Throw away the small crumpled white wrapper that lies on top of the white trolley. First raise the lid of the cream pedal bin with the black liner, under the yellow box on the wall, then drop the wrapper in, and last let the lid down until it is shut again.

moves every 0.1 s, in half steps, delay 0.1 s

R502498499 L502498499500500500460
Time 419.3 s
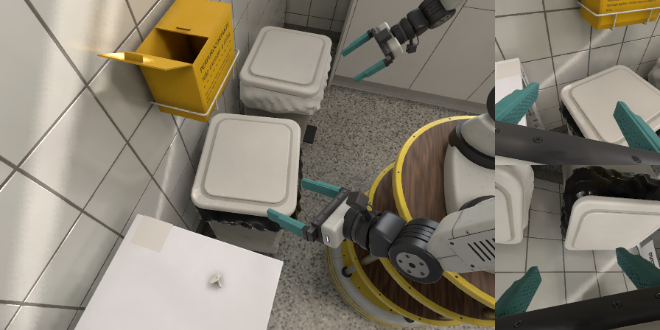C560 R587660441424564490519508402110e657537416 L523641313432550554570519569110e609528274

R496504498504496502500 L497502492500498500460
R486512498509488505500 L486508483502494499460
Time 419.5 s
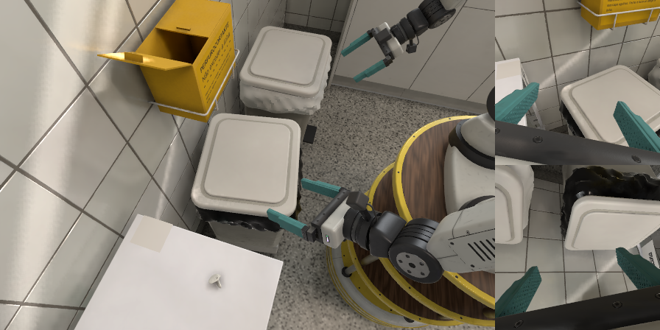C560 R586660441424564490520508402110e657537416 L523641313432550554569519569110e609528274

R476520498513478510500 L475516469503490498460
R468526497517470512500 L464520457505486496500
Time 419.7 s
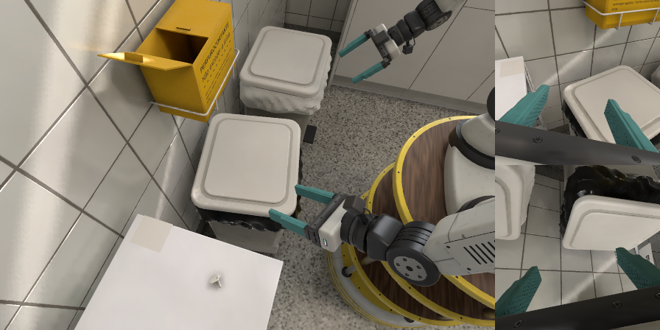C560 R584662441423562488525513404110e656538419 L521642311431550552568518571072e608529274

R460532498522466516500 L457522448505482493500
R455534497526462517500 L453524443505482493500
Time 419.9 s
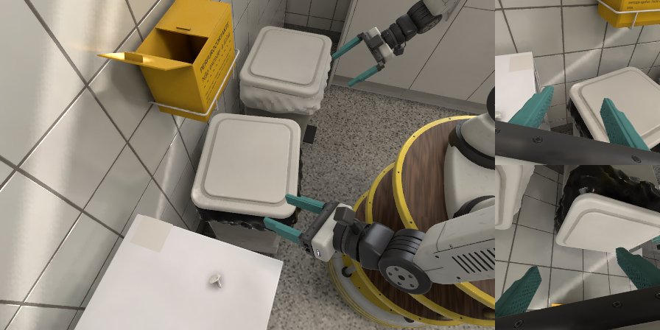C560 R580666441422560482537521409110e653542424 L516645305429550549564516576070e604531274

R453536499526460517500 L453526440505482496500
R453536499526460517500 L452526439505480496500
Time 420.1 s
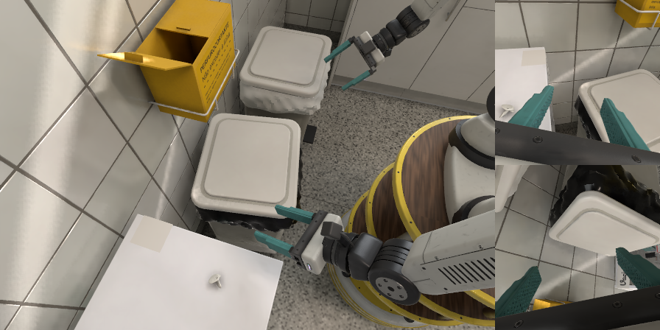C560 R575670441421557476548533419110e650548430 L510648299427551545559513580070e600533273

R455536497528460519500 L450524440505478493500
R456536499528460519500 L449526438505480493500
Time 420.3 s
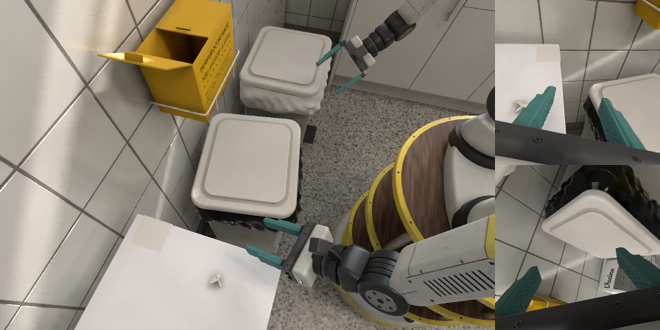C560 R569674441422554470557544431110e646555435 L505651293425552541552510585064e595536272

R454536500526460517500 L452528439506480495500
R454538500526460517500 L453532440506478495500
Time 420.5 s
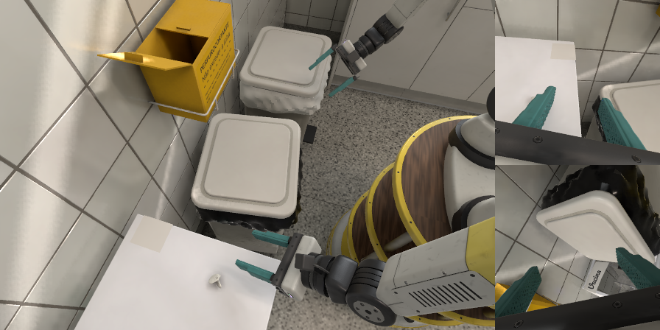C560 R564678441423552463564555446110e642561439 L499654286423553536546507588064e591538271

R456540499526460517500 L456532443503478495500
R458538498526460517500 L461532450503480495500
